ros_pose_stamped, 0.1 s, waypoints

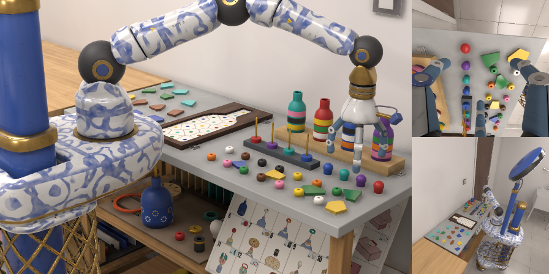R 441 -475 96, 1 1 -100, -90 43 0, 120, tips 0 -68 147, 58 34 147, -59 34 147. Base. Camera -812 -1275 708, 64 67 -36, 72 -69 0
pose: {position: {x: 0.4409, y: -0.4746, z: 0.0963}, orientation: {x: -0.533, y: 0.846, z: 0.001, w: 0.007}}
gripper: {position: 0.1197}
thumb: {thumb_x: 0.0000, thumb_y: -0.0677, thumb_z: 0.1471}
index: {index_x: 0.0585, index_y: 0.0337, index_z: 0.1468}
middle: {middle_x: -0.0592, middle_y: 0.0343, middle_z: 0.1472}
base: {forward: 0.0000, left: 0.0000, turn_left: 0.000}

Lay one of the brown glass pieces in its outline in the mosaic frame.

pose: {position: {x: 0.4465, y: -0.3865, z: 0.1391}, orientation: {x: -0.627, y: 0.779, z: 0.002, w: 0.006}}
gripper: {position: 0.0980}
thumb: {thumb_x: 0.0000, thumb_y: -0.0605, thumb_z: 0.1471}
index: {index_x: 0.0453, index_y: 0.0258, index_z: 0.1468}
middle: {middle_x: -0.0474, middle_y: 0.0277, middle_z: 0.1472}
base: {forward: -0.0001, left: 0.0005, turn_left: 0.001}
